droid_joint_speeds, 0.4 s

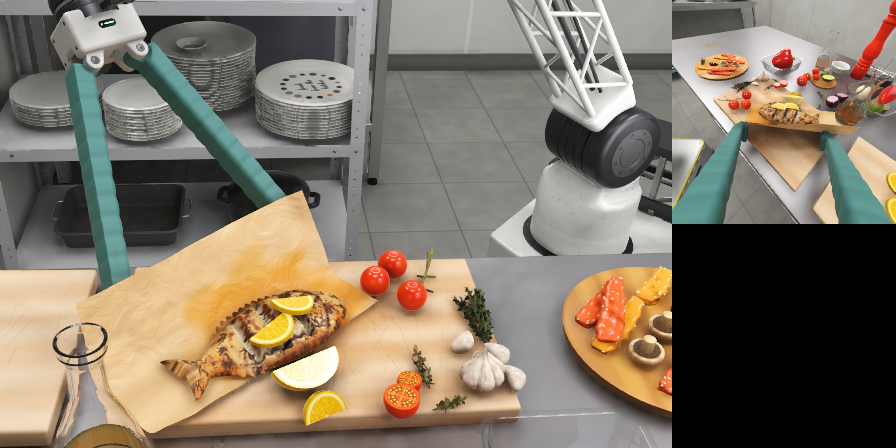R joints 22 31 80 41 84 -116, 928 -57 46, 7 68 -73, 99 -11 0, 185. Torso joints 190. Camera 1387 453 573, -65 -52 -55, -64 77 4

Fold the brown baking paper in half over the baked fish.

[-0.01, 0.00, 0.01, -0.01, -0.01, 0.00, 0.02, 0.000]
